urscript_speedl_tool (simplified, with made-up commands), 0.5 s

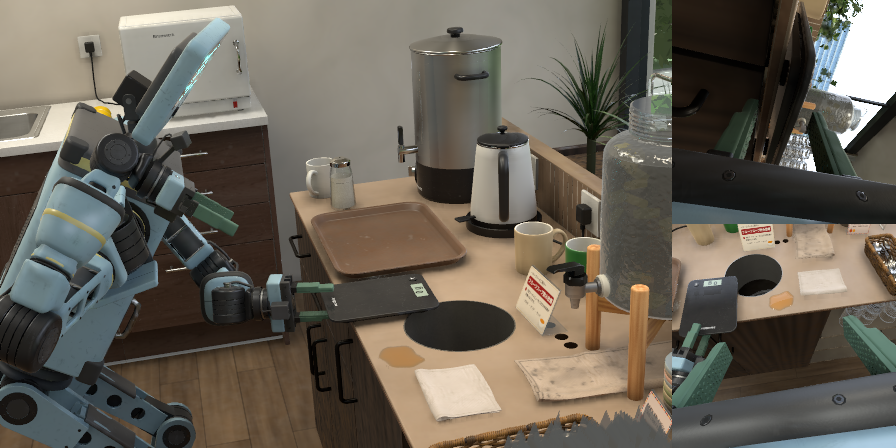R -221 521 1436, 80 59 6, 18 -16 -97, 110. L -75 804 1696, 99 -1 -10, -1 -100 -1, 50. Camera 1665, -3 35 94, 100 8 0

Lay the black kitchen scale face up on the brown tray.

right: speedl(in_tool([0.000, 0.000, 0.000, 0.00, 0.00, 0.00]), a=5)
right: rq_move(0)
left: speedl(in_tool([0.001, 0.000, 0.021, 0.00, 0.00, 0.00]), a=5)
left: rq_move(233)
